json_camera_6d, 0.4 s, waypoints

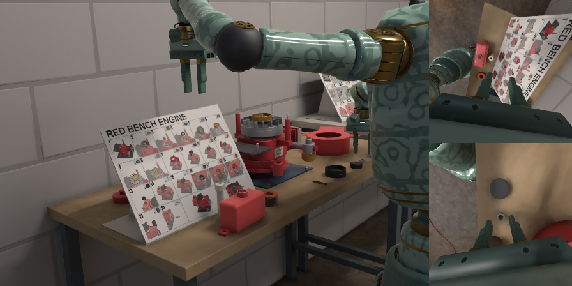R 524 26 1705, 5 97 24, -91 -5 41, 35. L -49 -137 1200, 5 97 25, -80 -11 59, 34. Base. Camera 1263, -5 -97 -24
{"right": {"position": [0.524, 0.026, 1.705], "rotation": [-0.414, 0.238, -0.879, -0.909, -0.055, 0.413], "gripper": 0.035}, "left": {"position": [-0.049, -0.137, 1.200], "rotation": [-0.600, 0.227, -0.767, -0.798, -0.111, 0.592], "gripper": 0.034}, "base": [0.000, 0.000, 0.000]}

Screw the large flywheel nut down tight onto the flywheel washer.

{"right": {"position": [0.525, 0.055, 1.712], "rotation": [-0.414, 0.235, -0.879, -0.909, -0.062, 0.411], "gripper": 0.035}, "left": {"position": [-0.049, -0.137, 1.200], "rotation": [-0.600, 0.227, -0.767, -0.798, -0.111, 0.592], "gripper": 0.034}, "base": [0.000, 0.000, 0.000]}
